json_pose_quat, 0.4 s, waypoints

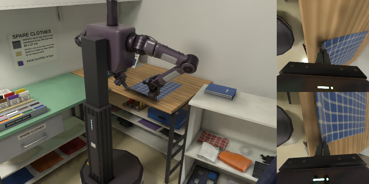R 345 -154 841, 51 21 -83, 85 0 52, 2. L 346 153 841, 51 -20 -84, 85 0 52, 2. Base. Camera -991 -1060 1661, 70 56 -43, 63 -77 2
{"right": {"position": [0.345, -0.154, 0.841], "rotation": [0.119, 0.657, 0.696, 0.263], "gripper": 0.002}, "left": {"position": [0.346, 0.153, 0.841], "rotation": [0.260, 0.698, 0.657, 0.120], "gripper": 0.002}, "base": [0.000, 0.000, 0.000]}

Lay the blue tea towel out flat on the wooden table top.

{"right": {"position": [0.339, -0.156, 0.829], "rotation": [0.135, 0.651, 0.695, 0.275], "gripper": 0.000}, "left": {"position": [0.339, 0.155, 0.829], "rotation": [0.275, 0.694, 0.651, 0.135], "gripper": 0.000}}
